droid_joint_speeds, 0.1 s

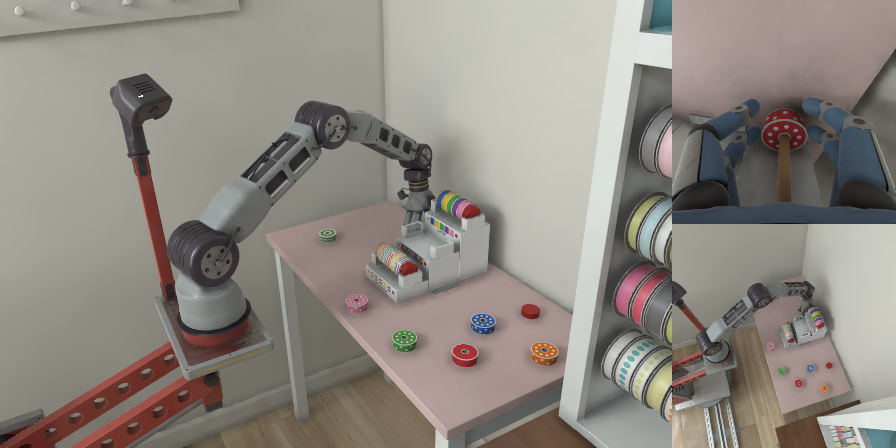R joints -14 55 68 -11 57 5, 992 130 36, 3 -15 -99, 97 25 -1, 47, tips 18 -34 147, 18 29 146, -18 36 147, -18 -37 147. Torso joints 366. Base. Camera 84 -1174 856, 38 81 -44, 89 -45 -6

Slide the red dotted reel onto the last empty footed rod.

[0.00, 0.00, 0.00, 0.00, 0.00, 0.00, 0.40, 0.000, 0.000, 0.000, 0.000, 0.000, 0.000, 0.000, 0.000, 0.000, 0.000, 0.000, 0.000, 0.000, 0.000, 0.000, 0.00]
